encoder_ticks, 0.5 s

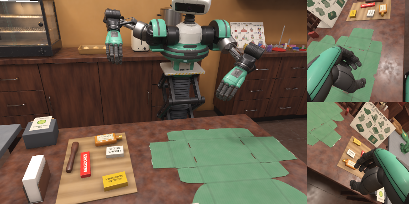R joints 69 127 -50 126 110 -57 7, 347 -446 1086, 0 0 -100, 100 0 0, 31, tips 15 24 124, 21 70 125, 4 70 125, -12 71 122, -28 73 109. L joints 64 12 -34 78 63 -95 -4, 543 7 969, -33 -7 -94, -59 79 15, 31, tips 15 -24 124, 21 -69 125, 4 -70 126, -12 -71 122, -28 -72 109. Torso joints 240. Base. Camera 1320 -464 1331, -88 17 -44, 18 98 2
2838,3498,1482,3487,3296,1402,2125,31,15,24,124,21,70,125,4,70,125,-12,71,122,-28,73,109,2779,2183,1658,2932,2767,966,1997,31,15,-24,124,21,-69,125,4,-70,126,-12,-71,122,-28,-72,109,240,0,0,2048

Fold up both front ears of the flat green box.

2838,3498,1481,3487,3296,1402,2125,31,15,24,124,21,70,125,4,70,125,-12,71,122,-28,73,109,2608,2303,1796,2863,2990,1115,1509,31,15,-24,124,21,-70,125,4,-70,126,-12,-72,122,-28,-72,109,240,0,0,2048
